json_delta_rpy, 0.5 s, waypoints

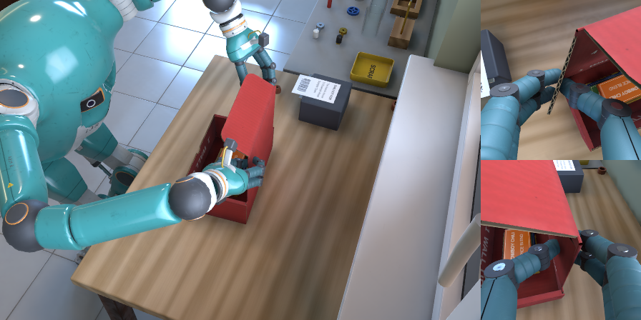R 632 -161 180, 15 84 -53, 99 -11 11, 0, tips 0 -8 142, 12 9 145, -12 10 145. L 587 58 187, 54 -20 -82, -35 -94 0, 0, tips 0 6 144, 12 -6 146, -12 -11 147. Base. Camera 845 -774 1000, -22 59 -78, 93 36 0

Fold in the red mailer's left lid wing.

{"right": {"position": {"x": 0.3, "y": -0.1, "z": -3.9}, "rotation": {"roll": -0.2, "pitch": 0.2, "yaw": -0.1}, "thumb": {"thumb_x": 0.0, "thumb_y": 22.2, "thumb_z": -12.5}, "index": {"index_x": 0.0, "index_y": -21.6, "index_z": -11.2}, "middle": {"middle_x": 0.0, "middle_y": -21.0, "middle_z": -10.5}}, "left": {"position": {"x": -3.6, "y": -13.8, "z": 0.0}, "rotation": {"roll": 0.0, "pitch": 0.3, "yaw": 17.2}, "thumb": {"thumb_x": 0.0, "thumb_y": -20.4, "thumb_z": -11.9}, "index": {"index_x": 0.0, "index_y": 14.9, "index_z": -7.9}, "middle": {"middle_x": 0.0, "middle_y": 21.3, "middle_z": -9.7}}, "base": {"forward": 0.0, "left": -0.1, "turn_left": 0.0}}
